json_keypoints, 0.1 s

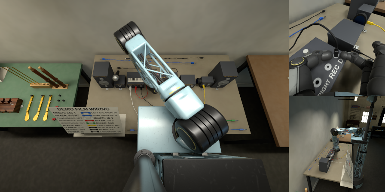R 543 -82 65, 43 -77 -47, -87 -50 3, 19, tips 0 -23 157, 30 104 171, 0 18 160, -30 104 172. Base. Head 0 69. Camera -4 204 1113, 36 0 -93, 0 -100 0
{"arm": {"points": [491.5, 11.0, 121.9, 559.2, -72.1, 64.8, 525.8, -91.3, 66.0], "thumb": [0.0, -23.4, 156.8], "index": [30.3, 104.0, 171.4], "middle": [0.0, 18.4, 160.4], "ring": [-30.3, 104.0, 171.8]}, "base": [0.0, 0.0, 0.000], "head": [0.000, 1.200]}

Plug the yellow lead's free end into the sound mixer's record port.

{"arm": {"points": [491.4, 11.1, 121.8, 559.6, -71.8, 64.6, 525.4, -91.4, 65.8], "thumb": [0.0, -22.4, 157.8], "index": [30.3, 122.0, 159.4], "middle": [0.0, 20.3, 160.2], "ring": [-30.3, 120.0, 160.8]}, "head": [0.000, 1.198]}
